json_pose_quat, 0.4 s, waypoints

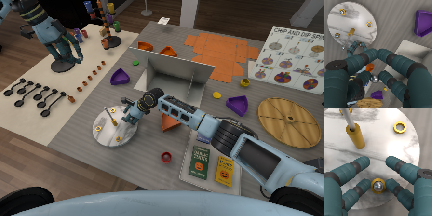R 466 174 55, 5 64 -77, 100 -8 0, 20, tips 19 -18 131, 19 18 132, -19 19 131, -19 -19 131. L 557 326 333, 0 -25 -97, 100 0 0, 0, tips 19 6 131, 19 -7 131, -19 -18 131, -19 9 131. Base. Head 0 57. Camera 124 2 659, 54 0 -84, 0 -100 0
{"right": {"position": [0.466, 0.174, 0.055], "rotation": [0.232, -0.689, -0.639, -0.250], "gripper": 0.020, "thumb": [0.019, -0.018, 0.131], "index": [0.019, 0.018, 0.132], "middle": [-0.019, 0.019, 0.131], "ring": [-0.019, -0.019, 0.131]}, "left": {"position": [0.557, 0.326, 0.333], "rotation": [0.088, 0.703, 0.701, -0.088], "gripper": 0.000, "thumb": [0.019, 0.006, 0.131], "index": [0.019, -0.007, 0.131], "middle": [-0.019, -0.018, 0.131], "ring": [-0.019, 0.009, 0.131]}, "base": [0.000, 0.000, 0.000], "head": [-0.001, 0.994]}

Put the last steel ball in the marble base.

{"right": {"position": [0.457, 0.092, 0.138], "rotation": [0.210, -0.581, -0.770, -0.162], "index": [0.019, 0.018, 0.131], "ring": [-0.019, -0.018, 0.131]}, "left": {"position": [0.537, 0.304, 0.196], "rotation": [-0.027, 0.721, 0.691, 0.028], "thumb": [0.019, 0.003, 0.130], "index": [0.019, -0.004, 0.129], "middle": [-0.019, -0.013, 0.130], "ring": [-0.019, 0.004, 0.129]}, "head": [-0.003, 0.994]}
